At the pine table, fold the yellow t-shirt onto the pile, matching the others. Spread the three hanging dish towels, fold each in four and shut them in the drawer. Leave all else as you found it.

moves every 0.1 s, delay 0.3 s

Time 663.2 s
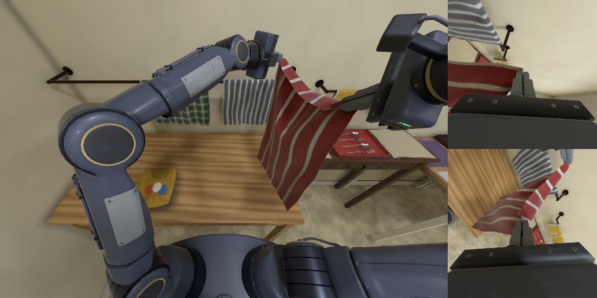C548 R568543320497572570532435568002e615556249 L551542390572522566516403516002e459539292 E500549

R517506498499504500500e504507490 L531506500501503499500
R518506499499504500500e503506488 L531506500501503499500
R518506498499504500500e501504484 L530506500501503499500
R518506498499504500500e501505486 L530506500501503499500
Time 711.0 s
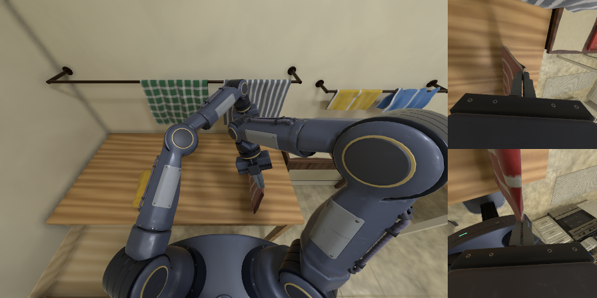C548 R538624314535586462593463500002e554534280 L538625392538593500593462500002e470580328 E500549

hold
hold
R496503499 L497503498
R493507499 L493507498
R490511499 L489510499
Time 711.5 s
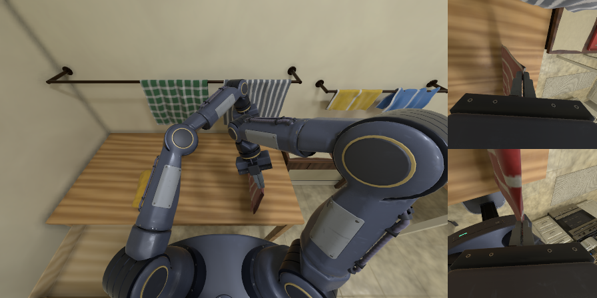C548 R538624314535586462593463500002e554534280 L538625392538593500593462500002e470580328 E500549

R487513499 L487512499e483504505
R485515498 L486515499
R484517499 L484517499
R484517499 L483517499
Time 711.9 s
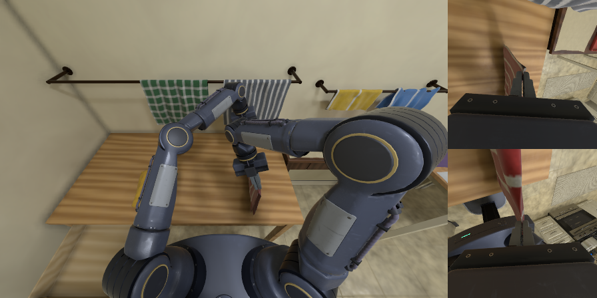C548 R535627314535586462593462500002e552534281 L535628392538593500593462500002e466580329 E500549

R483517499 L483517499
R483516499 L483516499
R483517499500500499500 L483516499500500499500
R483517499 L483516498
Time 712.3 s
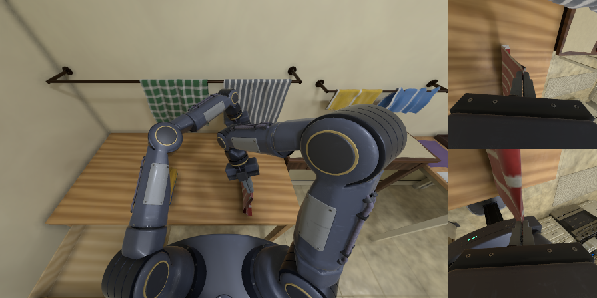C548 R528634314535586462593462500002e546536286 L528635392538593500593462500002e458581330 E500549

R482516499 L482516498
R482516499501500500500 L482516499500500499500
R483516499 L482516499
R483516499500500499500 L483516499
